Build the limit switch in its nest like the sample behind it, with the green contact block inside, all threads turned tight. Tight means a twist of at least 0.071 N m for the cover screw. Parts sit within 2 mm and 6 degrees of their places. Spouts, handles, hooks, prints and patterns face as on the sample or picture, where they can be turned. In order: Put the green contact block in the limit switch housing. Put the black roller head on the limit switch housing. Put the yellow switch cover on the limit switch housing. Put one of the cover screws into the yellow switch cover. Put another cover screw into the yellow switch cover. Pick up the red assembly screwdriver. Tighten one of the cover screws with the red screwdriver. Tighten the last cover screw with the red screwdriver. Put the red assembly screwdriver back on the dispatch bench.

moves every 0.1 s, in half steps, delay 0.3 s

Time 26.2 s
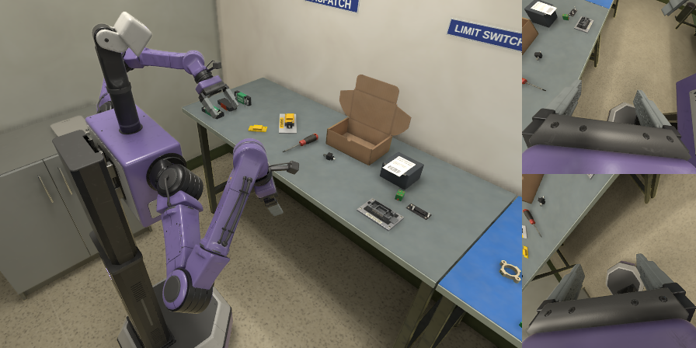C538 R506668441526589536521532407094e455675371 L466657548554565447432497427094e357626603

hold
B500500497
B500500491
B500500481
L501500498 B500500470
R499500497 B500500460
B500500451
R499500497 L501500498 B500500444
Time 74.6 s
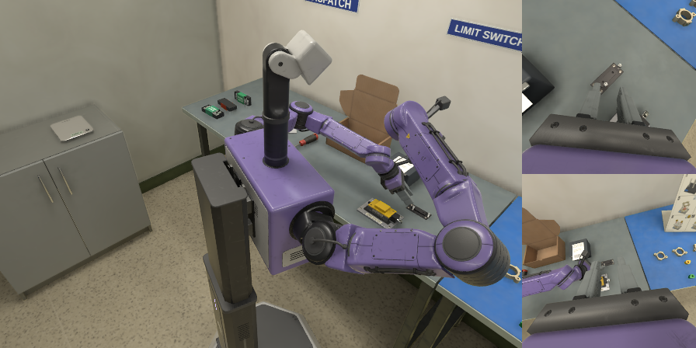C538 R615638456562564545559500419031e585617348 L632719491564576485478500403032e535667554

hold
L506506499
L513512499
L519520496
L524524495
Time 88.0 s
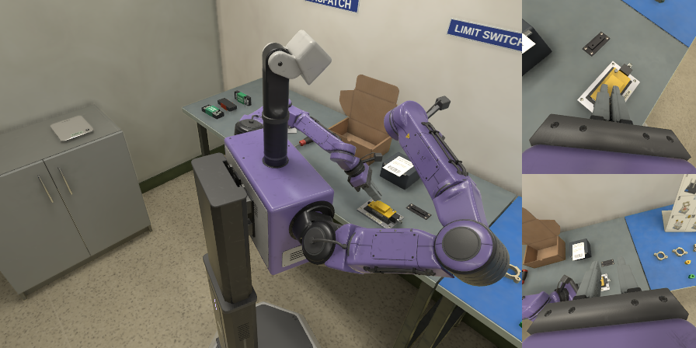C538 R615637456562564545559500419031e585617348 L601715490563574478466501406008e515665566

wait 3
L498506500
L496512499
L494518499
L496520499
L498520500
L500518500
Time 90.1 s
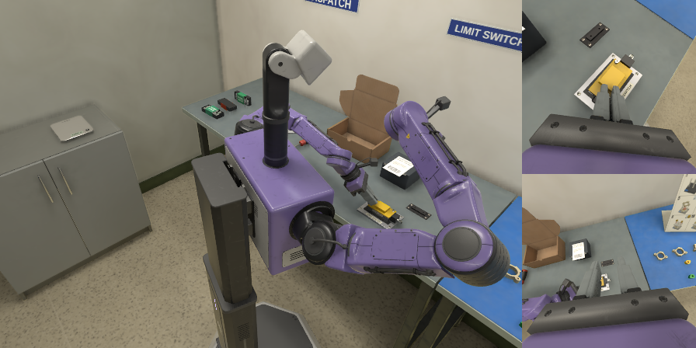C538 R615638456562564545559500419031e585617348 L599720489563574477465501406008e513667567

L498510500
L500508500
hold
hold
hold
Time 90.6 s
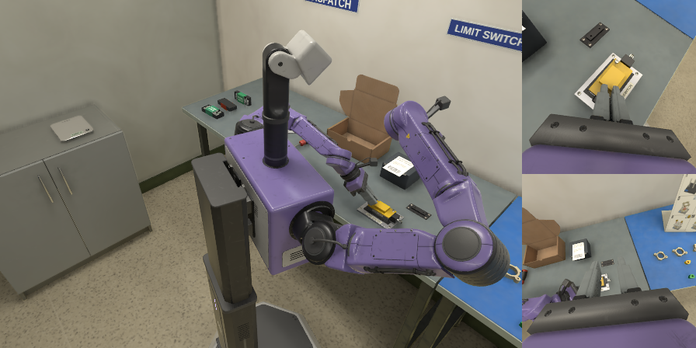C538 R615637456562564545559500419031e585617348 L599720490563574477465501406008e513667567

L500502500
L500496500
hold
L500496498
L500498498
L500502498
L500506500
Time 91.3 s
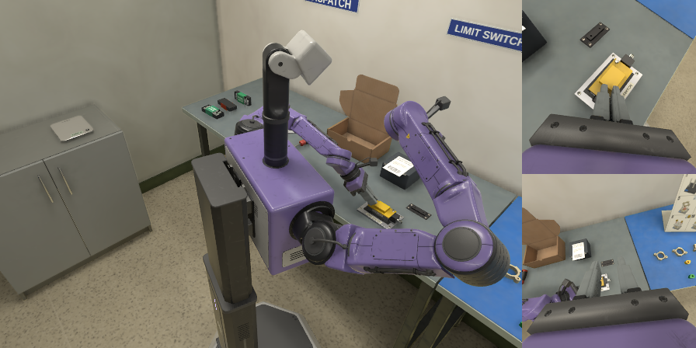C538 R616638456562564545559500419031e585617348 L599720490563574477465501406008e513666567

L500510500
hold
hold
hold
hold
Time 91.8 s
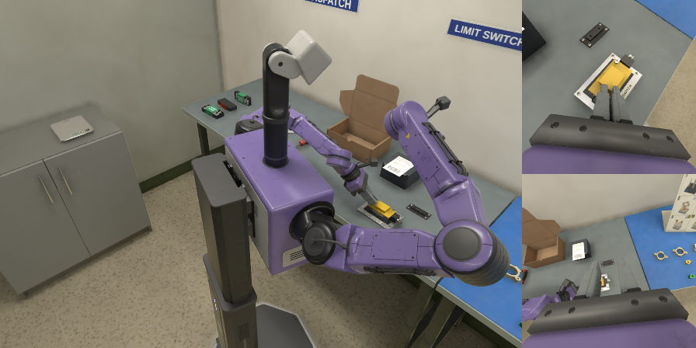C538 R615637456562564545559500419031e585617348 L599720489563574477465501406008e513667567

L500502500
L500496500
L500494502
hold
L500498502
L500504500
L500508500
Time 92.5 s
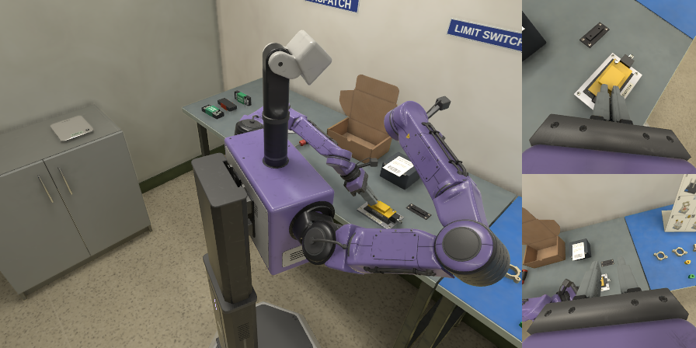C538 R615638456562564545559500419031e585617348 L599720489563574477465501406008e513666567

L500510500
hold
L500508502
hold
hold
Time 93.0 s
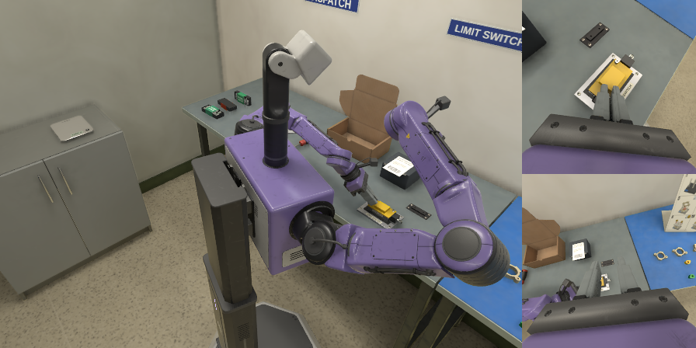C538 R615637456562564545559500419031e585617348 L599720489563574477465501406008e513667567

L500502502
L500496502
L500494500
L498494498
L498498498
L498504498
L498508500
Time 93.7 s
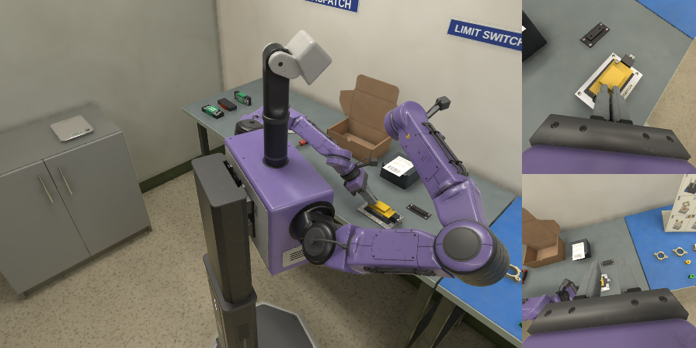C538 R615638456562564545559500419031e585617348 L599720490563574477465501406008e513666567

L500510500
hold
hold
hold
hold
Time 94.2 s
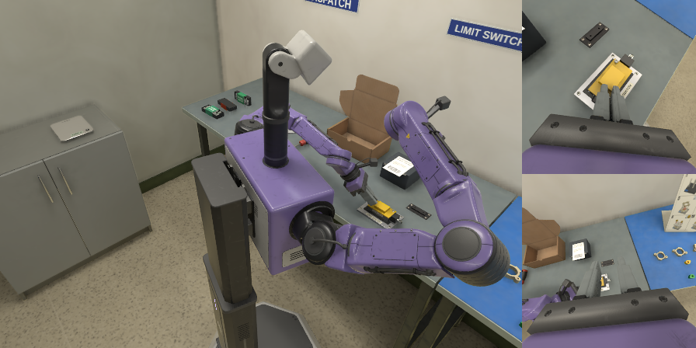C538 R615637456562564545559500419031e585617348 L599720489563574477465501406008e513667567

L500500500
L500496500500500502500e498506500
L500494502e498502500
L502494502
L501498504
L502504502
L500508502
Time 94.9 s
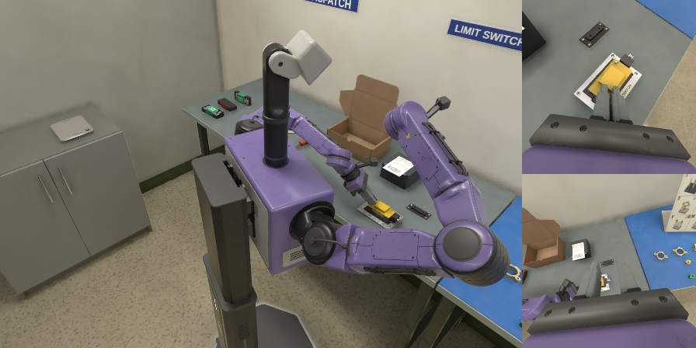C538 R616638456562564545559500419031e585617348 L599720489563574477465501406008e513667567

L500510500
L500508500
hold
hold
hold
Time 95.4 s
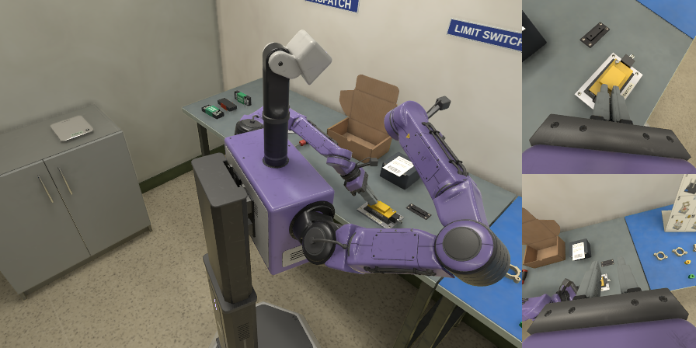C538 R615638456562564545559500419031e585617348 L599721490563574477465501406008e512667567

L500500500500500500510
L500500500500500500505
hold
hold
L500498500
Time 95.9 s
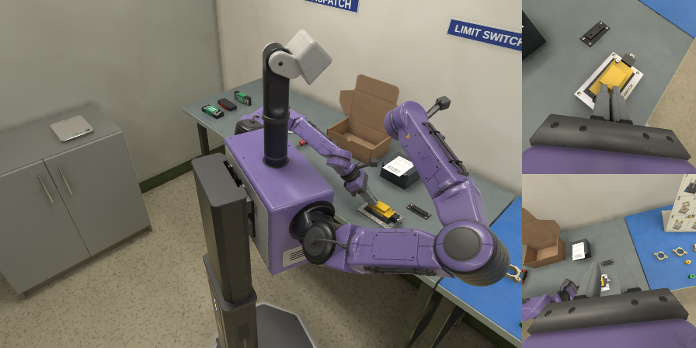C538 R615638456562564545559500419031e585617348 L599721490563574477465501406017e513667567

L500488500
L500476500
L498470500
L498468502
L492464510
L484460525500500500540
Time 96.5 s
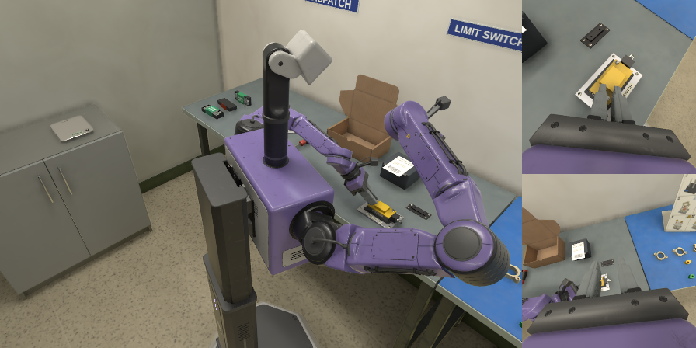C538 R615638456562564545559500419031e585617348 L599719490563574477465501406013e512666567

L472458551500500500540
L459462573500500500524
L447468593
L438474603
L435478611
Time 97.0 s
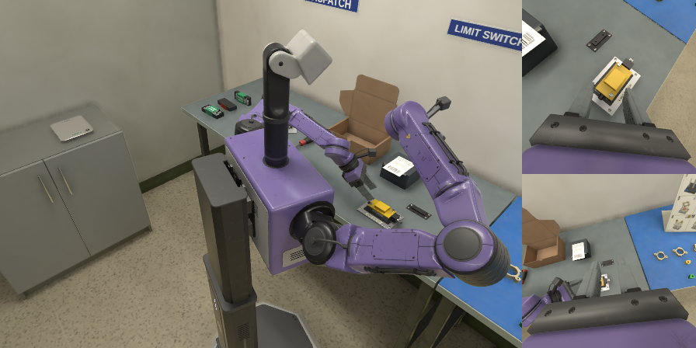C538 R616638455562564545559500419031e585617348 L595711496563574477465501406054e504662570

L434482615
L434486616500498502500
L434490616500494502500
L433494620500486500500
L434498623500478500500
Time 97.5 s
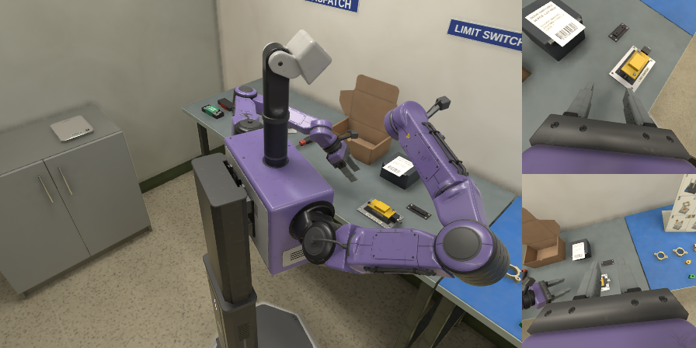C538 R615638456562564545559500419031e585617348 L583707518563574477465501406054e476657571

Re500500502 L434500625500468500500e386486448
L433502627500462500500
L433504627500456500500
L433504627500454500500
L434508625500452500500
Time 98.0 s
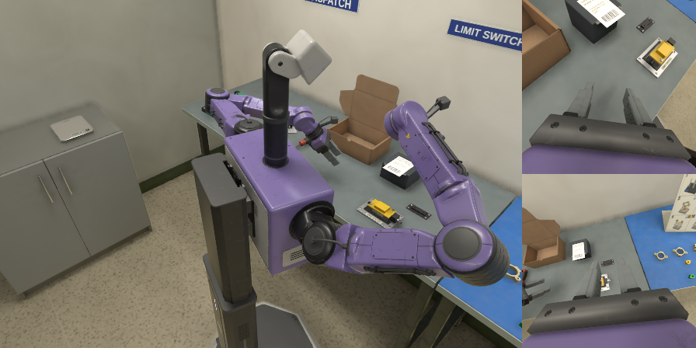C538 R615638456562564545559500419031e585617348 L570706542566574487480501402054e452654563

L434510623500450500500e441490452
L434512623500450500500e452490457
L432516624500450498500e461490461
L432522624500450500500
L432524622500450500500
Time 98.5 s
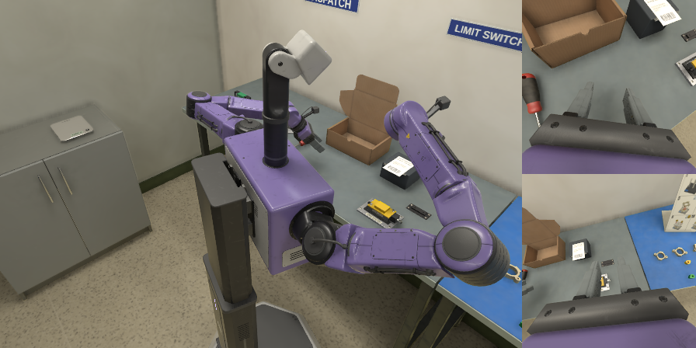C538 R615637456562564545559500419031e585616348 L557707567567574509513500401054e438653553

L434526615500452500500
L438526605500456500500
L451522583502466500500
L464518562502474500500
L480510537
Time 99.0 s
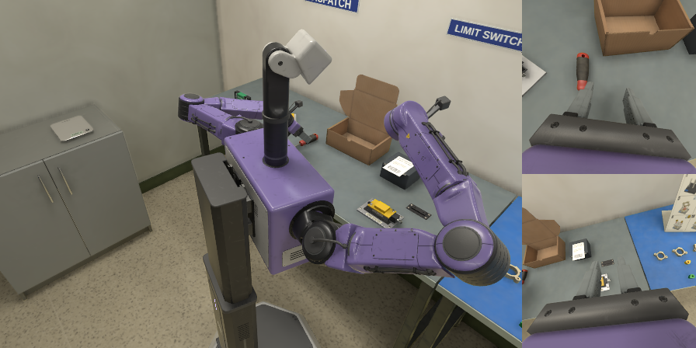C538 R615637456562564545559500419031e585617348 L544712590561574530544500410054e433653547

hold
hold
hold
hold
L507510506
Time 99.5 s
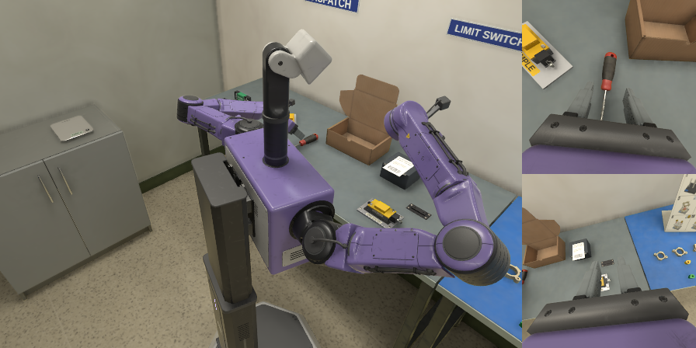C538 R615638456562564545559500419031e585617348 L539714598557573537554500416054e433654547

L516522512
L526538520
L533548526500498500500
L537552529
L535550526
L534544524
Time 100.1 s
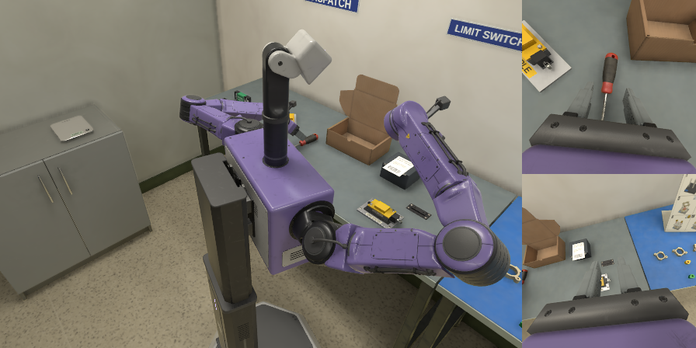C538 R615637456562564545559500419031e585616348 L542719601557573537554500416054e436655551

L530540521
L527532516
L520526513
L513516507
hold
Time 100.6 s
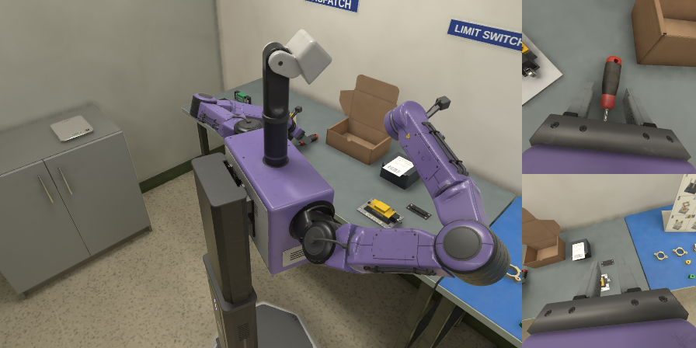C538 R615637456562564545559500419031e585616348 L549728605557573537555500416054e445657558

hold
hold
hold
hold
hold
L500500500500500500460
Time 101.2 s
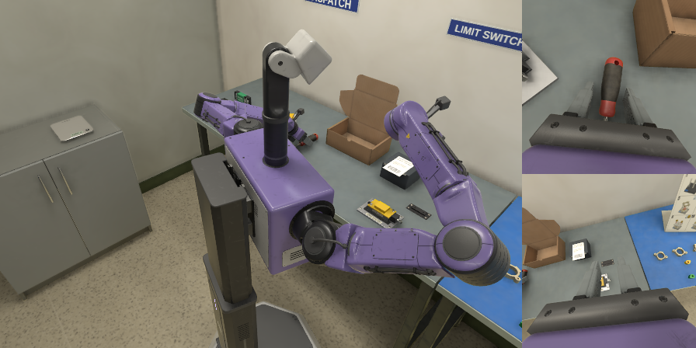C538 R615638456562564545559500419031e585616348 L550730606557573537554500416054e447657560

L500500500500500500460
L500500500500500500466
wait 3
R498504508501498504527 L500492500
R494510517502494509500 L500482498
R490520535504490519500 L499466494500502498500
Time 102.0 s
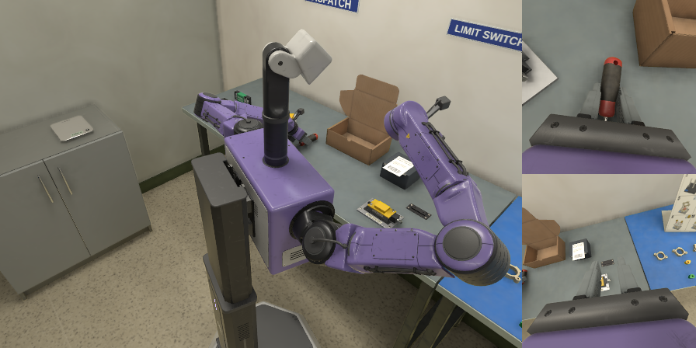C538 R615638456562564545559500419031e585616348 L550730606557573537554500416031e447657560

R485528548504486528500 L502454482499508496500
R480534561506482536500 L503448460499516494500
R477538569507480541500 L506450436498526489500e463488473
R476542573507478544500 L507454411499534487500e460486469
R474542574507478544500 L511456396498540483500e460484467
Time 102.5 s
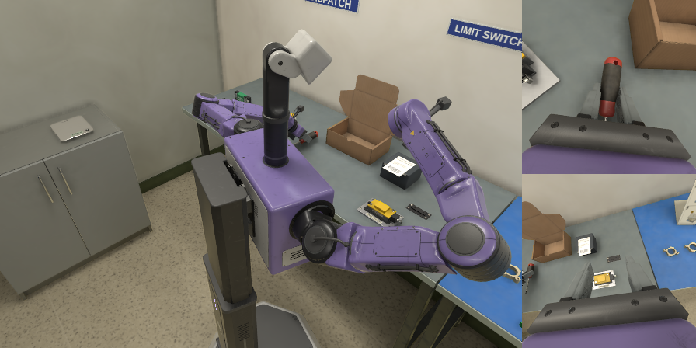C538 R613641462550571550563509423058e588617352 L551724604559572535552499415031e444657557

R474540574509478545500e529514537 L515456387498544481500e465484466
R474538574509478543500e539532554 L518456381498546481500
R474538574509478543500 L522454380498548481500
R475536574507478542500 L525450378498548481500
R476538573507478544500 L530446382498548481500
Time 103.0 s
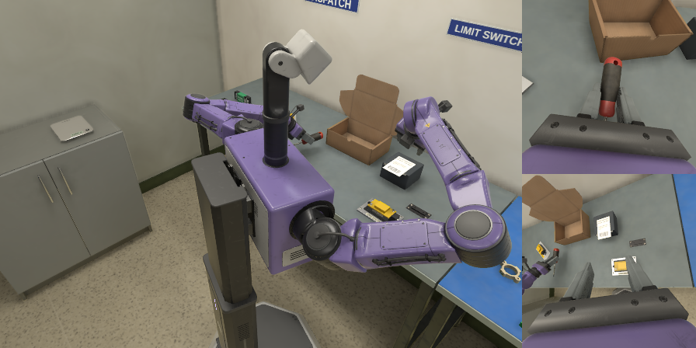C538 R608649477520579559568533434058e595621362 L553715585573566518528494404031e436654551

R476536573507478544500 L534444383498548479500
R474536570509478543500 L538442383498550479500
R474534570509478543500 L539442386498550479500
R474534570509478543500 L540440390498548481500
R476534571509478545500 L544440393498548481500
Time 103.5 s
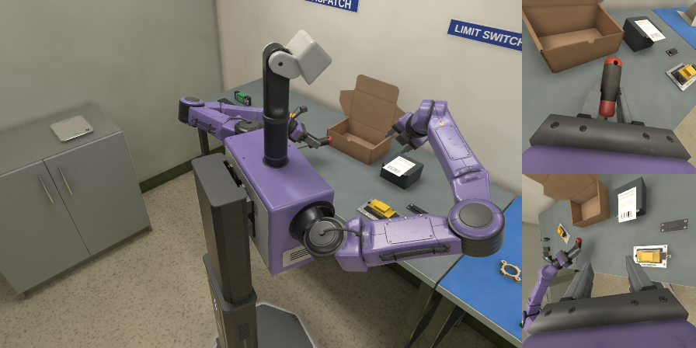C538 R603657491487577562564555446058e603630375 L558705562582556492496492400031e433657548

R476532573509478545500 L547438398498548481500e540514540
R476532571509478545500 L550436402498548481500
R477530569507480542500 L557434410498546481500
R478528563508482539500 L561432417498546481500
R481522549506484530500 L566434431498544483500
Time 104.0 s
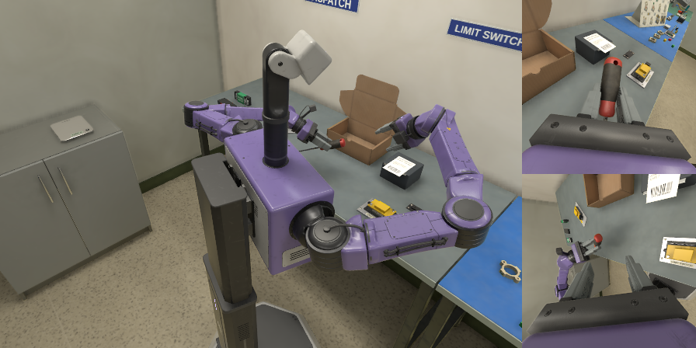C538 R598663506455565562551575458058e607641390 L567693541582545465463494407031e439661553

R486516534505488524500 L567438445498540483500
R492510519 L557450463499532485500
L542462476498524489500
L523478489
hold
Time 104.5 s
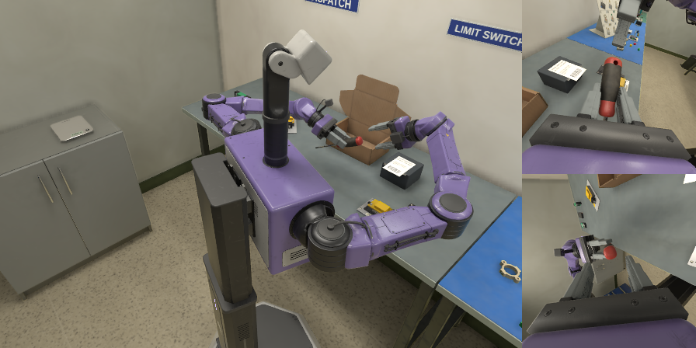C538 R595668515437551558538586466058e606650403 L580681528572536441437498422031e456659565

hold
L500498500
hold
hold
R492506508
R482512517498500500500
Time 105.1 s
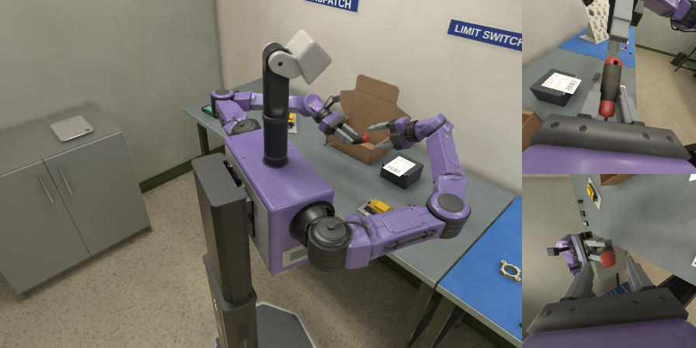C538 R595668515436551558538586466058e606650403 L583678526570534437433500426031e461657567

R465524531
R452532541496498499500 L500500500
R447538544
R452536541497498497500
R462530533
R473520523
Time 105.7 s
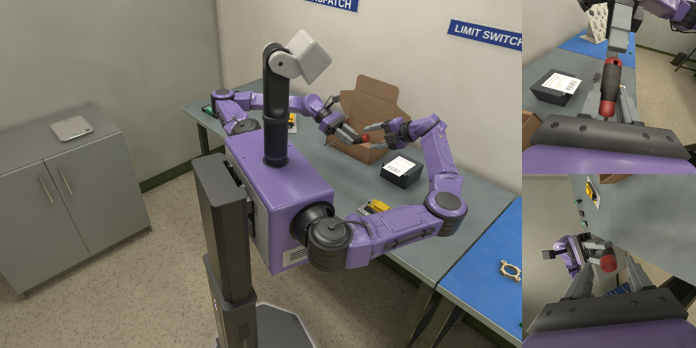C538 R590671520436552557538586465058e605652408 L583678526570534437433500426031e461657567

R485512513
hold
hold
hold
R500500500500502500460
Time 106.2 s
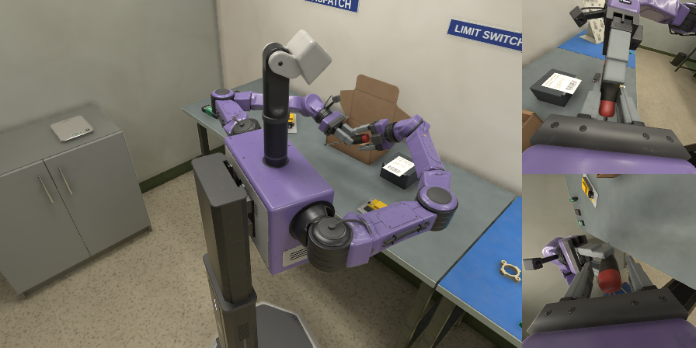C538 R583676526436553556539585464058e604653412 L583678526570534437433500426031e461657567

R498498500500500500460
R500498500500500500460
R500498500500500500490
R500498500500500502490
R500498500500500502490
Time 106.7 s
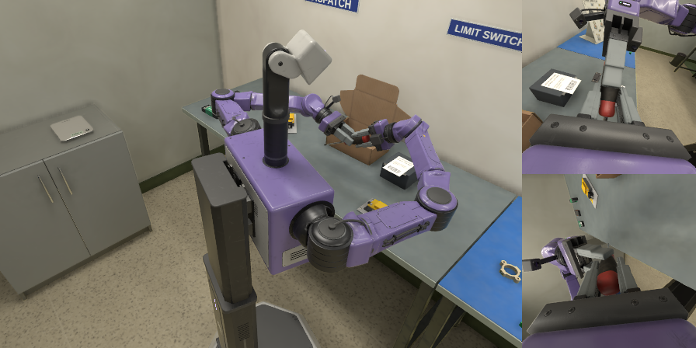C538 R583677526437553556539585464030e604653412 L583678526569534436433499426031e461657567

hold
L500500500502500498500
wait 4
L500502498502500498527
hold
hold
hold
L495498505
L487494512
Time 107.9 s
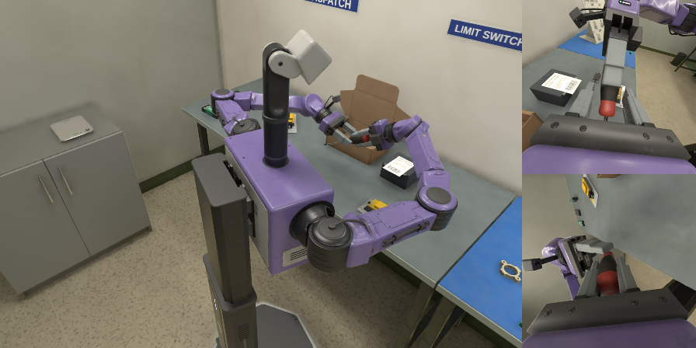C538 R583676526436553556539585464030e604653413 L583678526570534437433500426058e461657567

L480490518
R498500500 L478488518
R501500496500500498500 L475486521
R504502491497502495500 L469484528
R510504482492502490500 L459478538
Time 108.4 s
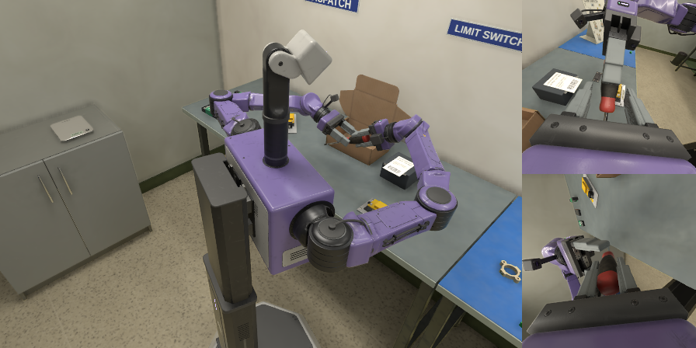C538 R583676526436553556539585464029e604653413 L581678528570534437433500426058e459658566

R517504469485500482500 L449474546
R522506458478500477500 L441470553
R528508449473500472500 L437470556
R531508443472500469500 L442472551
R534508440470500467500 L455478539
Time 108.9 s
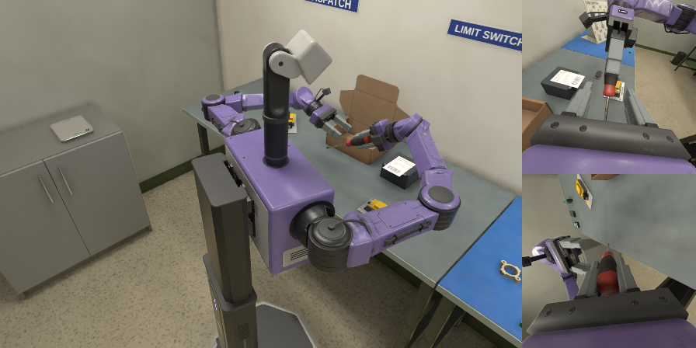C538 R585677522441561553545579459029e604649410 L572673536570534437433500426058e451662562

R534508438468500466500 L472484525e482500488
R534508438469500465500 L485492513
R534506438468500466500
R534506438470500467500
R534504438470500467500
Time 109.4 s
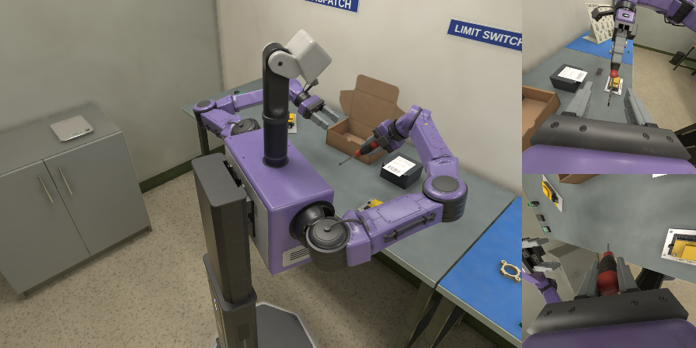C538 R592679511457582539560558445029e604637406 L564669543570534437433500426058e445664558

R536504438470500467500
R536504438468500466500
R536504438468500466500
R534502440470498467500
R531502441472498467500
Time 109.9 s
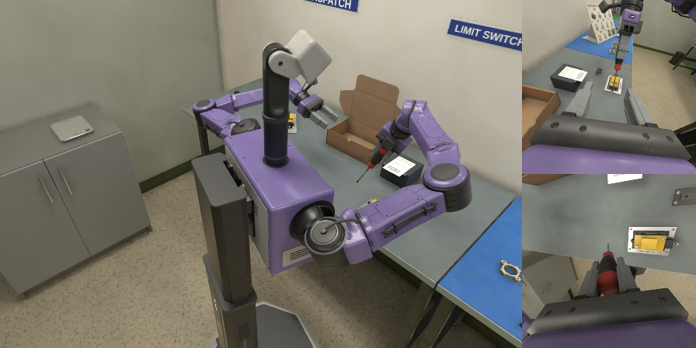C538 R599680498477595521570531436029e601627404 L564669544570534437433500426058e445664558

R527500451477500473500
R521500462482500480500
R513500476488500487500
hold
R503500495
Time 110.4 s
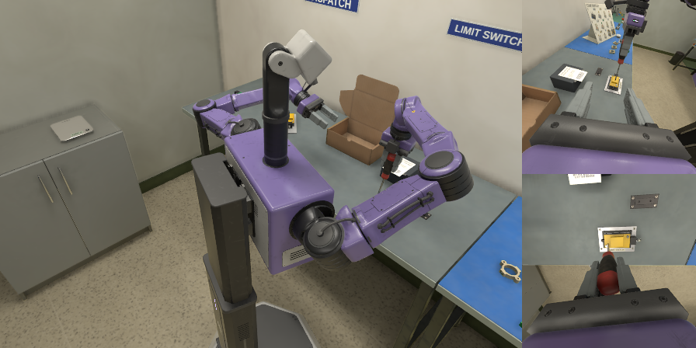C538 R605681488497600503574504433029e597619403 L564669544570534437433500426058e445664558

hold
hold
hold
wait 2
R523504491500490500500
R545508479500480500500
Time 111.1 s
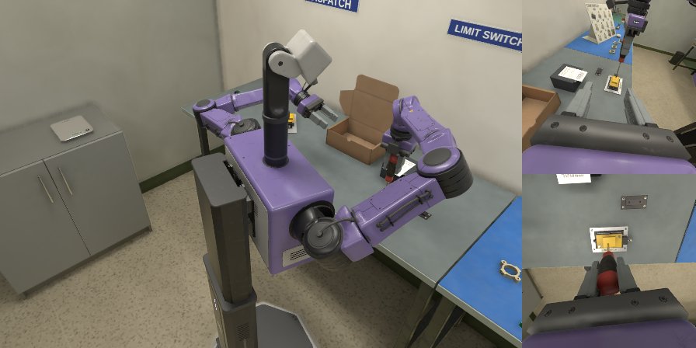C538 R605681486500600500574500433029e596618403 L564669544570534437433500426058e445664558

R559514474500474500500
R555518475500470500500
R536514485500438500500
R518508494498402500500
R502502500498370500500
R497500503500356500500
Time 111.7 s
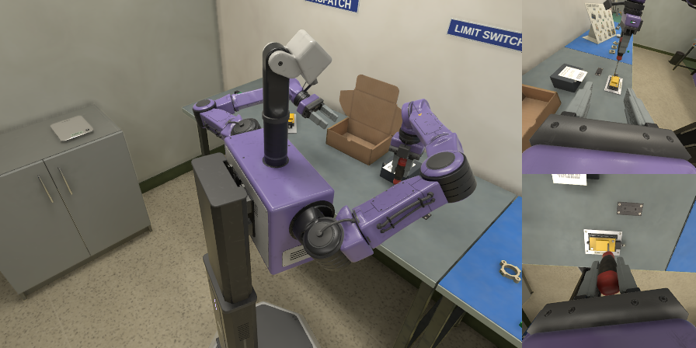C538 R614683482500600500583500444029e598620400 L564669544570534437433500426058e445664558

R495500503500352500500
R495500503500350500500
R494500501500350500500
R494500501500350500500
R494498499500350500500
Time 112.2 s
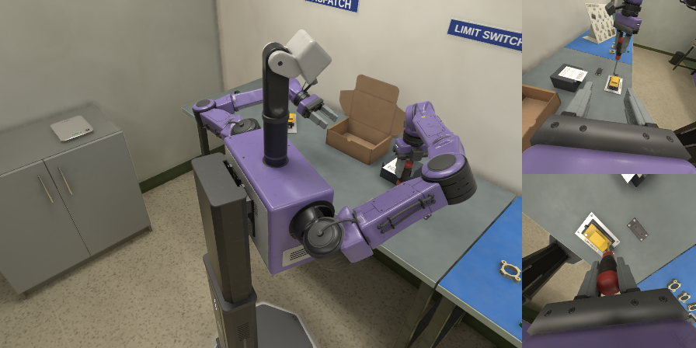C538 R615684483500600500598500518029e598620401 L564669544570534437433500426058e445664558

R495498497500348500500
R495498495500348500500
R497500495500348500500
R497500495500350500500
R499502496500358500500
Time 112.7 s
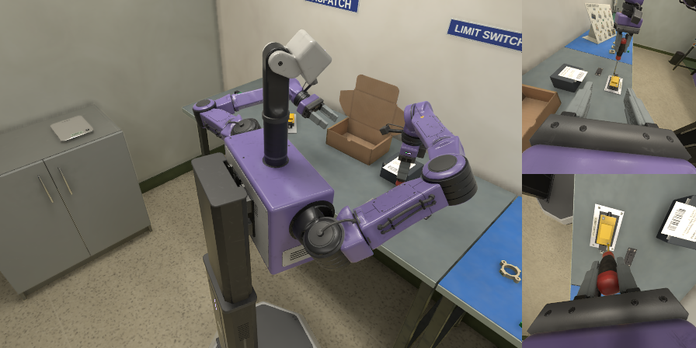C538 R614684483500600500535500594029e599621400 L564669544570534437433500426058e445664558

R499510496500396500500
R498518498500446500500
R500518500500520500500
R502512502500582500500
R501506504500626500500e496496507
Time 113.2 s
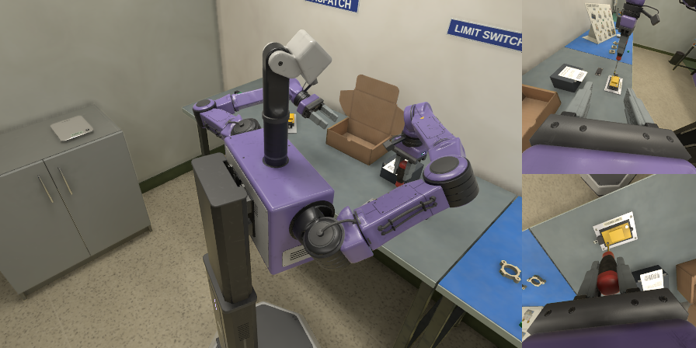C538 R613684482500600500443500582029e599621399 L564669544570534437433500426058e445664558

R503506505500646500500
R503506505500652500500
R505506503500654500500
R505506503500654500500
R508506502502654500500
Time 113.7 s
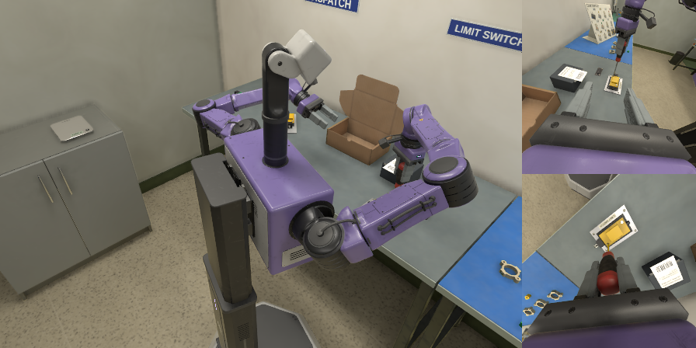C538 R613686482500600500494500600029e599621400 L563669544570534437433500426058e445664558

R506506499500654500500
R506506499500654500500
R507506497500654500500
R507506497500654500500
R505506495500654500500
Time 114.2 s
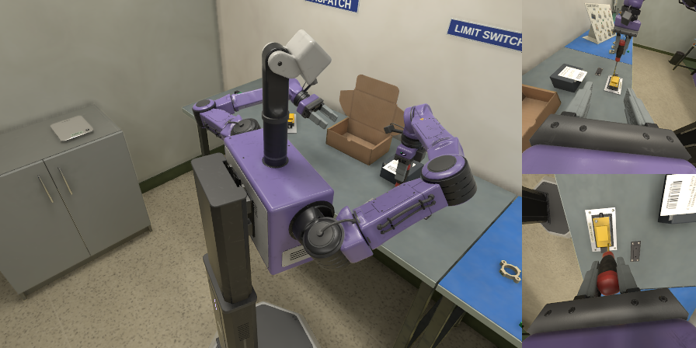C538 R614686483500600500583500556029e599621401 L563669544570534437433500426058e445664558

R503506495500656500500
R503506495500656500500
R501506494498654500500e496494499
R501506494498654500500
R499506494498654500500
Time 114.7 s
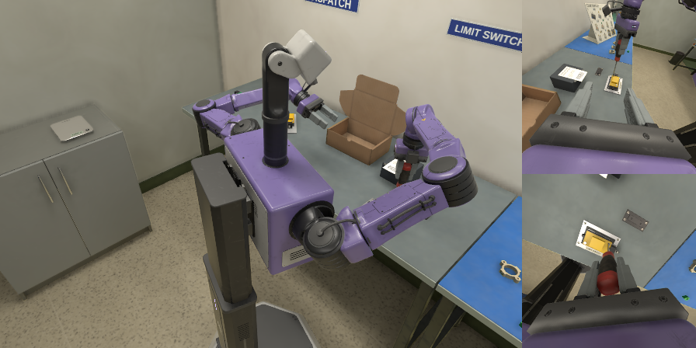C538 R615686482500600501590501457029e599621400 L563669544570534437433500426058e445664558

R499506494500654502500
R497506493500654502500
R497506493500654502500
R495506495500656502500
R495506497500656502500
